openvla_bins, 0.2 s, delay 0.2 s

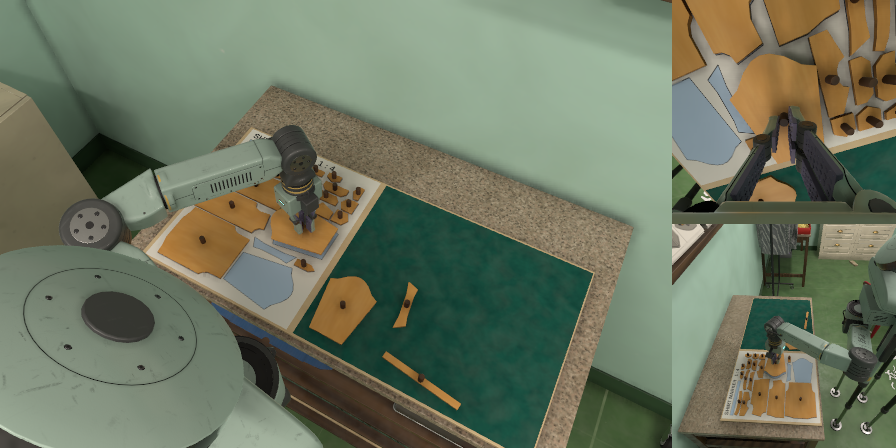R -74 0 1179, 1 55 84, 77 -54 34, 11. Base. Camera 1042, -2 -55 -84

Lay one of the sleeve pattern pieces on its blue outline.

128 130 132 128 128 128 0 128 128 128
